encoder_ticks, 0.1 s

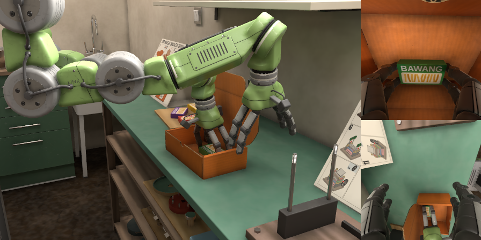R joints 18 -3 87 27 60 -131 -145, 562 -301 150, 17 16 -97, -99 4 -16, 126, tips 18 -74 147, 18 74 146, -18 74 147, -18 -74 146. L joints -33 9 58 29 26 -105 -21, 556 -74 24, 21 1 -98, -6 100 0, 90, tips 19 54 147, 18 -51 147, -18 -51 147, -18 54 147. Torso joints 744. Base. Camera 62 -959 470, 38 87 -32, 92 -40 -1
2254,2014,3037,2358,2732,553,396,126,18,-74,147,18,74,146,-18,74,147,-18,-74,146,1673,2150,2710,2384,2343,854,1814,90,19,54,147,18,-51,147,-18,-51,147,-18,54,147,744,0,0,2048

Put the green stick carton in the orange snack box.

2254,2014,3037,2358,2732,553,396,126,18,-74,147,18,74,146,-18,74,147,-18,-74,147,1674,2150,2710,2384,2343,854,1813,75,19,51,147,18,-45,147,-18,-46,147,-18,46,147,744,0,0,2048
